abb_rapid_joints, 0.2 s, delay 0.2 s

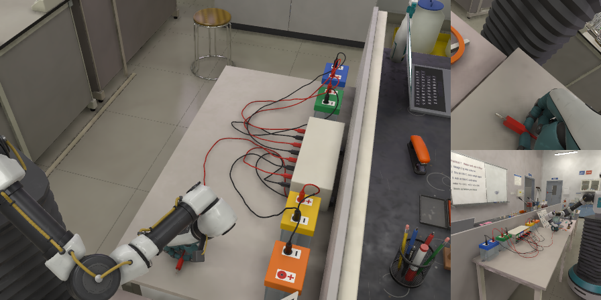R joints 5 49 91 84 -107 -107, 313 -414 -5, 0 0 -100, -42 91 0, 0, tips 18 35 106, 19 52 107, 6 44 67, -10 40 59, -21 40 54. Torso joints 333. Base. Camera -119 -955 1019, 55 49 -67, 67 -75 0
MoveAbsJ [5.5,49.0,91.3,84.0,-107.2,-107.4], vmax, fine, tool0;
g_MoveTo 0.0;
Set_thumb [17.5,34.8,106.1];
Set_index [19.2,51.9,106.9];
Set_middle [6.4,43.6,66.9];
Set_ring [-9.5,40.1,59.1];
Set_little [-21.0,39.6,54.0];
Set_torso [332.8];
Set_base [0.0,0.0,0.0];

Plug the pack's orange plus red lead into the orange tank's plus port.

MoveAbsJ [6.0,50.4,93.0,86.0,-107.7,-105.4], vmax, fine, tool0;
Set_thumb [18.5,39.0,103.7];
Set_index [19.5,47.4,105.3];
Set_middle [6.4,44.7,63.1];
Set_ring [-10.5,41.8,56.4];
Set_little [-21.1,41.0,51.4];
Set_base [0.0,0.1,0.0];
